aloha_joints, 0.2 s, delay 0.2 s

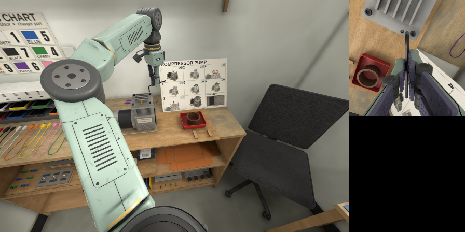R joints -31 118 91 64 64 101 -148, 820 -45 242, 0 0 -100, 92 38 0, 4. Torso joints 616. Base. Head -11 42. Camera 238 -16 551, 72 -15 -67, -20 -98 0
[-0.541, 2.059, 1.580, 1.120, 1.121, 1.767, -2.585, 0.03, 0.616, 0.000, 0.000, 0.000, -0.198, 0.739]

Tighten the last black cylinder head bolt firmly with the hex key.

[-0.519, 2.040, 1.598, 1.086, 1.137, 1.759, -2.564, 0.00, 0.616, 0.000, 0.000, 0.000, -0.197, 0.739]
